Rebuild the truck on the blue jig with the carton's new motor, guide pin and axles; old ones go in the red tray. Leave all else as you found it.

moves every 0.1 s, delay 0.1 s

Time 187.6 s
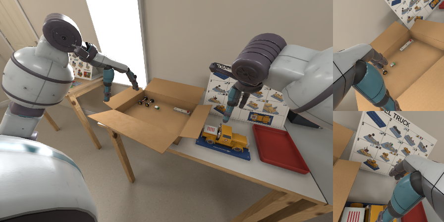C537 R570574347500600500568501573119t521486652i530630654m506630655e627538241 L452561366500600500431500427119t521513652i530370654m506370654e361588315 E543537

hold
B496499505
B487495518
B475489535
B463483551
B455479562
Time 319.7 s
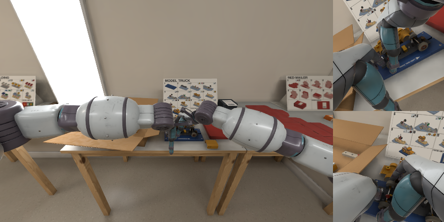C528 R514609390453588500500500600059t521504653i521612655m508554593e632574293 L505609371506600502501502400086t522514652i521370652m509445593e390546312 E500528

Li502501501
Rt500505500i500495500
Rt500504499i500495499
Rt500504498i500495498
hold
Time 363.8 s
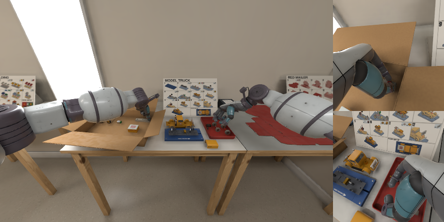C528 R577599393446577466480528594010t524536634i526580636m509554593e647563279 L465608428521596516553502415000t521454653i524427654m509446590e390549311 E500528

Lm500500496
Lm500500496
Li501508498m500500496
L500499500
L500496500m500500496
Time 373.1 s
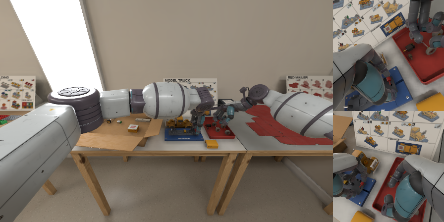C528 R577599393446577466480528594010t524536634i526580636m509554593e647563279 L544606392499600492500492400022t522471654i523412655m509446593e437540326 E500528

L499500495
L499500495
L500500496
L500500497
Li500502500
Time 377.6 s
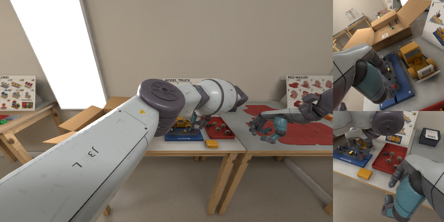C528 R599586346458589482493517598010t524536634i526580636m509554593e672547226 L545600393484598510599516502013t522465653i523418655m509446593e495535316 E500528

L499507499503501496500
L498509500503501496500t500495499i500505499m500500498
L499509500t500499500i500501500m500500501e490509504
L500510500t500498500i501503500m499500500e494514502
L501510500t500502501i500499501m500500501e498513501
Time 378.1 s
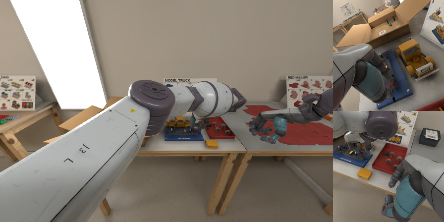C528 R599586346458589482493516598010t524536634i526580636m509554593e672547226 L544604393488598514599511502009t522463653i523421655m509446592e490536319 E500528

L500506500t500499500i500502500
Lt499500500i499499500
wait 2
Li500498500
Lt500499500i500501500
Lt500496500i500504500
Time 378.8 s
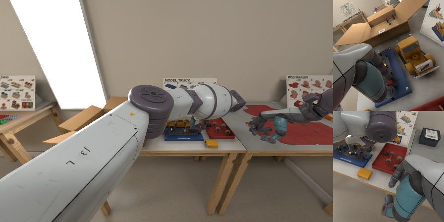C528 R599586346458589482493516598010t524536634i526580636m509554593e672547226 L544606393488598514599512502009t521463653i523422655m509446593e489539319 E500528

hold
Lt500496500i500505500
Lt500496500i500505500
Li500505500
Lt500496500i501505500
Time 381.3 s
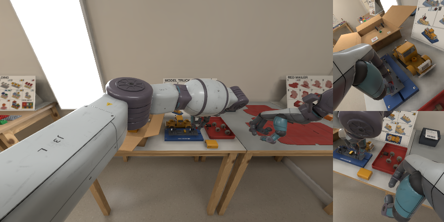C528 R599587346458589482493516598010t524536634i526580636m509554593e672547226 L543598389493598516597511477000t521456653i524430655m509444579e476534323 E500528

L497499496499520499500
L497499496499520499500
L497499496500520499500e472485502
L497500496500520499500e473484501
L497499497499520499500e471487500
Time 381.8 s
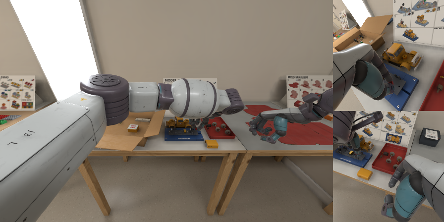C528 R599586346458589482493516598010t524536634i526580636m509554593e672547226 L542598387499599517582510443000t521456653i524430655m509444579e460532325 E500528

L496500497499520499500
L496500497499519499500
L496501496499519499500e468504500
L497499497499520499500
L496500497499520499500
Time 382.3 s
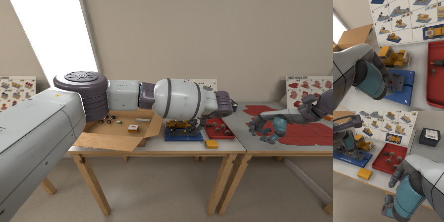C528 R599587346458589482493516598010t524536634i526580636m509554593e672548226 L540599386505599514556509418000t521456653i524430655m509444579e445530325 E500528

L496500497499520499500
L496500497500520498500
L497500497500520498500e470498496
L496501497499520499500
L496500497499520499500
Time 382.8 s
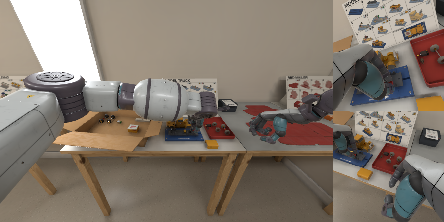C528 R599587346458589482493516598010t524536634i526580636m509554593e672547226 L539599384510599510522508403000t521456653i524430655m509444579e430530324 E500528

L496500497499520499500
L496501496499520499500e476503495
Re500497500 L496502496499519499500t502493498e478502495
L496502496499519499500e477503494
L496502496499520499500e478505494
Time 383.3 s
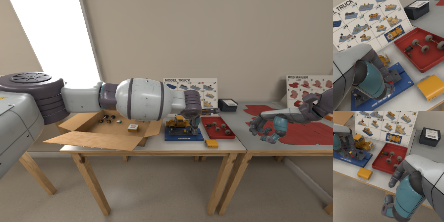C528 R599586346458589482493516598010t524536634i526580636m509554593e672547226 L537599381512599504486506401000t521456653i524430655m509444579e417530321 E500528

L495503496499520499500e479504494
L495502497498520499500e483504495
L496503496498520499500e484504495
L495503496499520499500e485504495
L495504494499520499500
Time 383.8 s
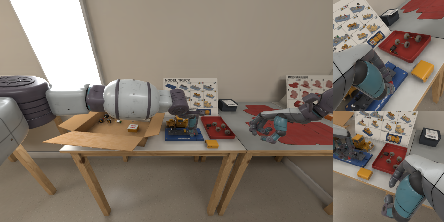C528 R599586346458589482493516598010t524536634i526580636m509554593e672547226 L535600379512599498454504411000t522456653i524430655m509444579e408532319 E500528

L495504494499519500500
L495505494498519500500
L495505494498520500500
L494505494499520500500
L494505494499520500500e496514499
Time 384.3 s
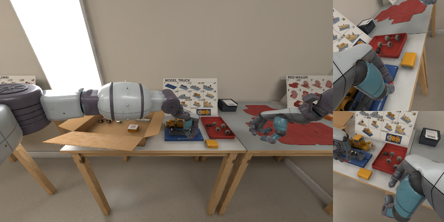C528 R599586346458589482493516598010t524536634i526580636m509554593e672547226 L532603375509599492423503437000t522456653i524430655m509444579e403536317 E500528

L495507494498519500500e499515500
L496508494499516500500
L497511496499512500500
L499512498
L500513499499502500500
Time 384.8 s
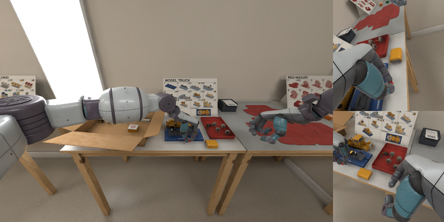C528 R599587346458589482493516598010t524536634i526580636m509554593e672547226 L530607372506599489408502461000t522456653i524430655m509444579e402544317 E500528

L500508500
L500503500
hold
hold
L500501500
L500502500
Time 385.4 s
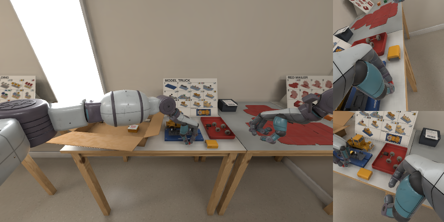C528 R599586346458589482493516598010t524536634i526580636m509554593e672547226 L530610371506599488408501462000t522456653i524430655m509444579e402547317 E500528

L500503500
L500504500
L500504500
L500504500
L500504500
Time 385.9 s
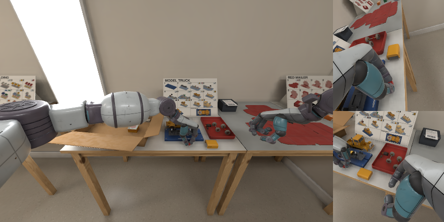C528 R599587346458589482493516598010t524536634i526580636m509554593e672547226 L530612371506599488408501462000t522456653i524430655m509444579e403548317 E500528

L500504500
hold
L500500500
hold
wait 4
R497500501501498499500 Lt501496499i501503499
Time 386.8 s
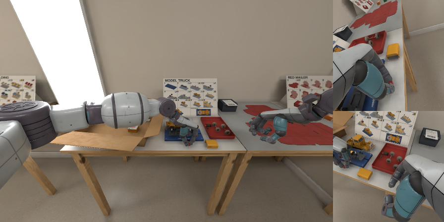C528 R599587346458589482493516598010t524536634i526580636m509554593e672547226 L530613371506599488408501462000t522456653i524430655m509444579e403549317 E500528

R493501502502495498500 Lt500499500i500501500
R487502504504491496500 Lt500501500i500499500
R482502506506488495500
R478502508507485494500 Lt500501500i500499500
R477503508507484493500 L500498500t500502500
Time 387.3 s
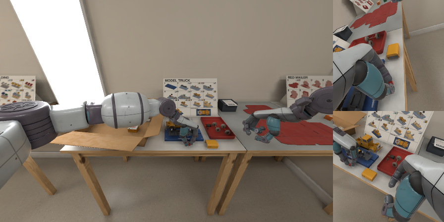C528 R594587348467593483479510597010t524536634i526580636m509554593e671548230 L530613371506599488408501462001t522457653i524428655m509444579e403549317 E500528

R477503507507484493500 L500492500t500505500i499496500
R477503507507484493500 L500483500t500507500i499493500m500502504
R476503506507484493500 L499468500500499500500t500505500m500503506
R477503506507484493500 L496458502500498500500t500502500m500501509e497477499
R477502506508484493500 L489461506499493500500m500500506e490474495
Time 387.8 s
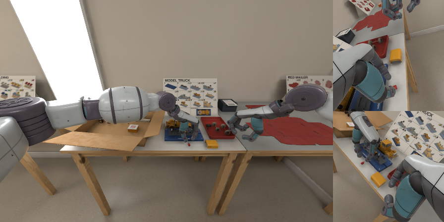C528 R582589352484598488452503588010t524536634i526580636m509554593e668552242 L530603371506599488408501461009t521464653i524422655m509447584e402545317 E500528

R477503506508484494500 L482471509498487499500
R477504507508484494500 L476481512497483498500m500500503
R477504507508485494500e492503519 L473487514497482498500m500500503
R477503507509485494500 L472488515498481498500
R478504506509484495500 L473487514498480498500m500499503e481483488
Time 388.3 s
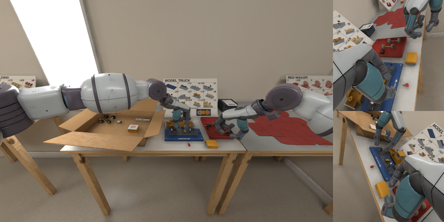C528 R570591356497600500429498570010t524536634i526580636m509554593e664555253 L519590377512598487422502438010t522464653i523421655m509447590e394535313 E500528

R478505505510484496500 L473486514497480498500
R479505505510485496500 L473488514497481498500
R479505506511485496500 L473489514498482499500
R479505506511485497500 L475490513498483499500
R480505505511485497500 L482491509499487499500e492489493
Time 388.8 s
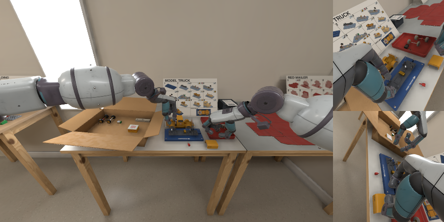C528 R560593360503598517413494549010t524536634i526580636m509554593e660558260 L506584384520597488446501416010t522464653i523421655m509446593e384529306 E500528

R481505505512486497500e495504508 L488495506499491500500
R481506506512486498500 L495497503
R481506506512485499500 L499499501500499500500
R482508506511485499500
R482507506512486498500
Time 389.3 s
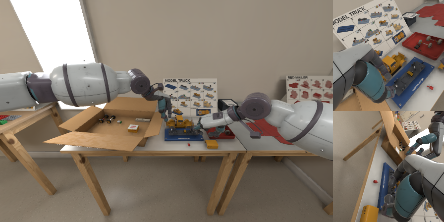C528 R548596364499592540402491519010t524536634i526580636m509554593e657561265 L500581387523597490458500409010t522464653i523421655m509446593e381526304 E500528

R482506506512486498500
R482506505512485498500
R482506506512485499500
R482506506512486499500
R482507506511486498500e494506508
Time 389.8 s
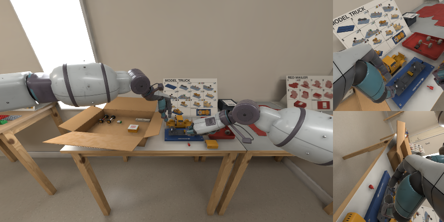C528 R538599368488581558401493490010t524536634i526580636m509554593e654566268 L500581387523597490458501409010t522464653i523421655m509446593e381526304 E500528

R483508506511486498500
R486511505509489498500
R490515503506492498500
R495516502504495499500
R498516500
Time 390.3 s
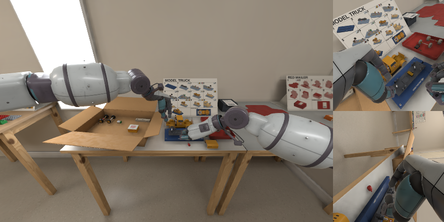C528 R531604371479572566405500470010t524536634i526580636m509554593e651571272 L500581387523597490458501409010t522464653i523421655m509446593e381526304 E500528

R500510500
hold
hold
hold
R502506497
R503512495
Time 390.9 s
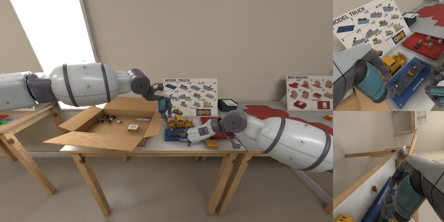C528 R531608371478571567405500469010t524536634i526580636m509554593e650573272 L500581387523597490458501409010t522464653i523421655m509446593e381526304 E500528

R503515494499500500500
R502514495
R502513497
R501511499
R500508500
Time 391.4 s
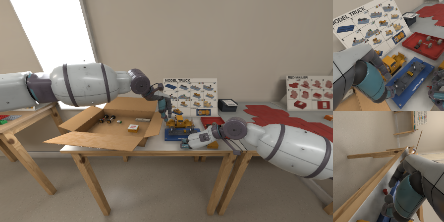C528 R532615368478572566405500469010t524536634i526580636m509554593e651575269 L500581387523597490458501409010t522464653i523421655m509446593e381526304 E500528

R500508500
hold
hold
Rt500502500i500498500
R500502500500500500500t501505500i501495500
hold
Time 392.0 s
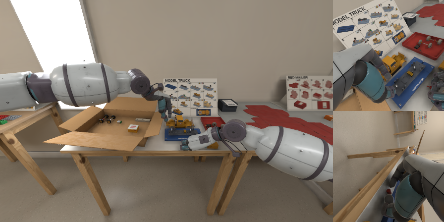C528 R532617369478571566405499469010t524537634i526580635m509554593e651576269 L500581387523597490458501409010t522464653i523421655m509446593e381526304 E500528

Ri500495500
Rt500502500i501495500
Rt500502500i501495500
Rt500503500i501495500
Rt500504500i501495500
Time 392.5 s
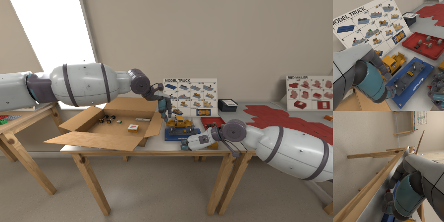C528 R532617368478571566405499469002t524542634i527574635m509554593e651577269 L500581387523597490458501409010t522464653i523421655m509446593e381526304 E500528

Rt500504500i501495500
Rt500504500i501495500
Rt500500499i500498499
Rt500502497i500497497m500500497
Rt501504496i501495496m500499496
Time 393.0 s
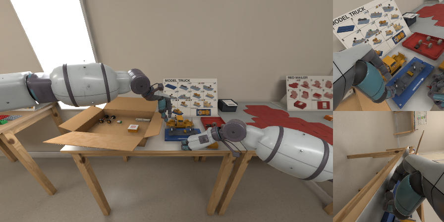C528 R532617368478571566405499469000t524545634i528570636m509554593e651576269 L500581387523597490458501409010t522464653i523421655m509446593e381526304 E500528

Ri501496498
Rt501505498i501495498m500500496
Rm500500496
Rm500500496
Rm500500496
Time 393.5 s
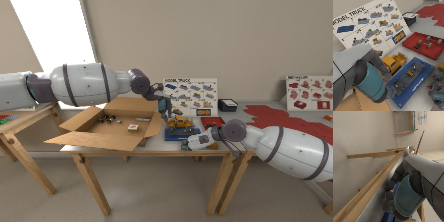C528 R532617369478571566405499469000t524544633i527571635m509554588e651577269 L500581387523597490458501409010t522464653i523421655m509446593e381526304 E500528

hold
Rm500500496
R501499501
R501496501m500501497
R500492500m500501498e501492502
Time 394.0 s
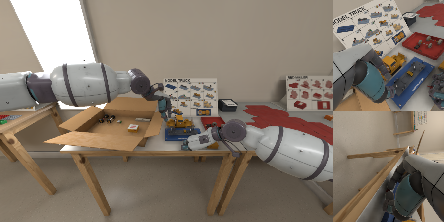C528 R532617369478571566405499469000t524544633i527571635m509554582e651576269 L500581387523597490458501409010t522464653i523421655m509446593e381526304 E500528

R500490499t500503499i500497499m500502499e502493501
R500490500t500502499i500498499m500500501e501496501
R500493500m500500503
R500495501
R500498500m500500502
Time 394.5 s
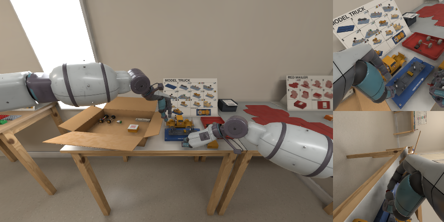C528 R532613369478571566405499469000t524544633i527570635m509555581e652574269 L500581387523597490458501409010t522464653i523421655m509446593e381525304 E500528

hold
hold
R500492500 L504504502
R500484500 L511508504
R501477501499501501500 L521514507
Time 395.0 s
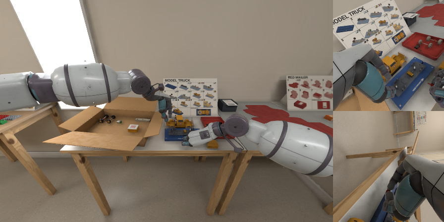C528 R532610369478571566405499469000t524544633i527570635m509555583e652573270 L501582387523597490458500409010t522464653i523421655m509446593e382526305 E500528

R501476501498502502500 L528519511
R502480503494505504500 L533523512e529509518
R503487506491508506500 L531523512e528507516
R504491507489511508500 L524517509500499500500
R504495507488512509500 L515511505
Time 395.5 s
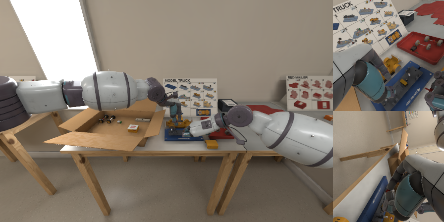C528 R533601370479576561403490478000t524544633i527570635m509555583e652570271 L516593393523597489458500409010t522464653i523421655m509446593e394530313 E500528

R504496507488512509500 L506503502
R504498507488512509500m500500501e501496500
R504499507488512509500 L500500500
R505500508487513509500
R505501508487513510500
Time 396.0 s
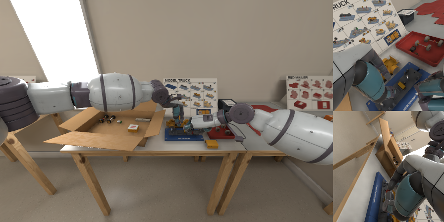C528 R535599373478585547404472505000t524544633i527570635m509555583e652569271 L519594394523597490459500409010t522464653i523421655m509446593e398531315 E500528

R505500508488512510500
R506501507488512509500
R505501507488512509500
R505501507488512509500
R505501507488512509500
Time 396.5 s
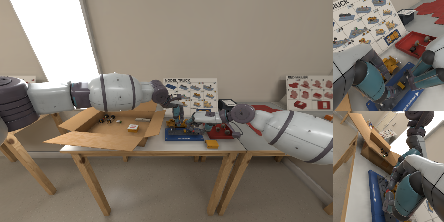C528 R537600376472590533413462531000t524544633i527570635m509555583e652570270 L519594394523597490459500409010t522464653i523421655m509446593e398531315 E500528

R506501508488512509500
R505501507488512509500
R505501507488513509500e502497498
R505502507488513509500e502495499
R506502508488512509500
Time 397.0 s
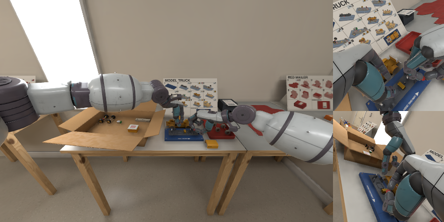C528 R540600380462591518432459561000t524544633i527570635m509555583e653570270 L519594394523597490459500409010t522464653i523421655m509446593e398531315 E500528

R506502507487512509500t501503499i501497499m500500499
R506501507487512509500m500500498
R506502507488512509500i500498499m500500499
R506503507488513509500t500502499
R506503507488513509500m500500501
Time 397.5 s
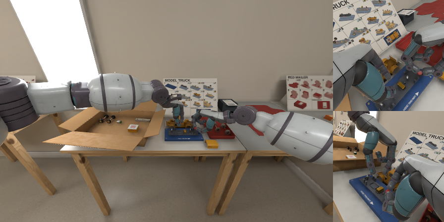C528 R543601383449586507455467583000t525544633i527570635m509555582e653569269 L519594394523597490459500409010t522464653i523421655m509446593e398531315 E500528

R505502506488512509500
R505502506488512509500t500503499i500497499
R506502506487512509500t500502499i500498499
R506503507487512508500t500503499e501496500
R506503507488512508500i501497499m500500499
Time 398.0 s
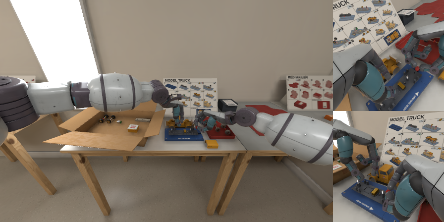C528 R545602386436577500480483596000t524544633i527570635m509555583e653569269 L519594394523597490459500409010t522464653i523421655m509446593e398531315 E500528

R505503506489512508500
R505505504490511507500i500498499
R504506503492508506500t501502499
R502509502495505503500m500500501
R500511501498502501500
